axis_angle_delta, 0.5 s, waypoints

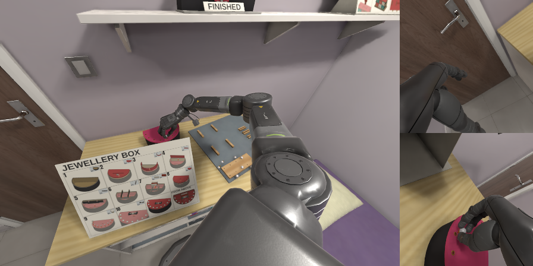R 534 -322 107, 26 14 -96, 26 94 21, 5, tips 15 38 125, 24 57 125, 5 58 125, -10 42 58, -22 41 52. L 658 377 281, -1 0 -100, -89 45 1, 96, tips 15 13 123, 23 -104 125, 6 -106 126, -10 -40 66, -21 -39 59. Base. Head -47 43. Camera 63 -61 627, 47 -54 -70, -73 -68 2

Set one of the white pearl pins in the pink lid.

right position: 0.0 0.0 -0.1; rotation: -0.39 -0.76 -0.52 0.2; gripper: 0.0; thumb: 0.1 0.5 -0.2; index: -0.1 -0.4 -0.1; middle: 0.1 -0.3 -0.1; ring: 0.0 -0.1 0.1; little: 0.1 -0.1 0.1
left position: 0.0 0.0 0.0; rotation: 0.63 0.28 -0.73 0.7; thumb: 0.0 0.0 0.0; index: 0.0 -0.2 0.0; middle: 0.0 0.0 0.0; little: 0.0 0.0 0.0
base: 0.0 0.0 0.0
